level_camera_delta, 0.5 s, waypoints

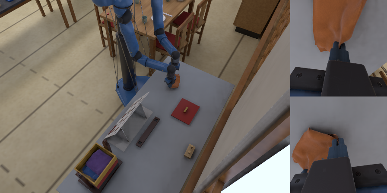R 219 1475 1159, 5 100 4, -80 6 -60, 2. L 263 1474 1306, 2 100 -5, -97 3 24, 3. Base. Camera 1531, 0 82 58, 100 0 0

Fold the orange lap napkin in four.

R510460500504529497498 L520460500495506500497 B500500500
